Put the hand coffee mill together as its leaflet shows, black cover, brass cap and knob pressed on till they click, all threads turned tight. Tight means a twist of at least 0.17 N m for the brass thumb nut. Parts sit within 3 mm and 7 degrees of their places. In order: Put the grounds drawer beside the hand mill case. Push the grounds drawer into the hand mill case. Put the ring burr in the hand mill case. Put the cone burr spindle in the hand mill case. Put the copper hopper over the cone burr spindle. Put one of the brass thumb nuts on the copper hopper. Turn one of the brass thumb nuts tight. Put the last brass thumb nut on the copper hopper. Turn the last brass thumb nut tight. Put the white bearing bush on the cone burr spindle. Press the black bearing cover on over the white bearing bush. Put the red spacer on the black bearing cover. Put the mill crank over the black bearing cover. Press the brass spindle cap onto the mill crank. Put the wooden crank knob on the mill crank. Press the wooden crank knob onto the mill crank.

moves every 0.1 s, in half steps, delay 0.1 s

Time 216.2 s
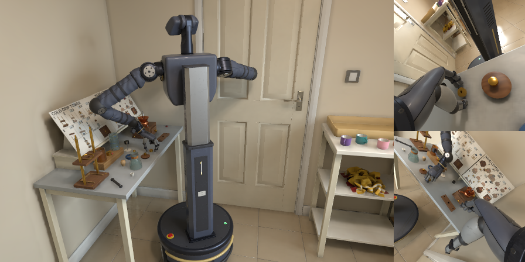C522 R487627725500600500401500489096t515488623i521606624m504606625r487607622l472604602e589583722 L415694659500600500400500498038t515480624i524427626m506427626r490460566l479461560e359601606

Li500507500m500505500
Lt500496500i500507500m500505500
Lt500496500i500507500m500505500
Lt500496500i500507500m500506500
Lt500501500i500503499m500506500
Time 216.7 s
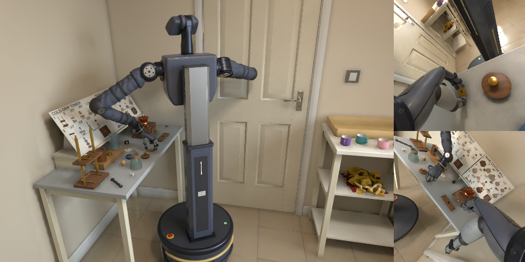C522 R487627725500600500401500489096t515488623i521606624m504606625r487607622l472604602e589583722 L415694659500600500400500498022t515473624i524437626m506435626r490460566l479461560e359601606

Lt500501500i500501499m500506500
Lt501497499i499504499m500501499
Lt501490498i499505499m500501499r500500499l500500499
Lt501487497i499507498m500502498r500500497l500500497
Ll501500497
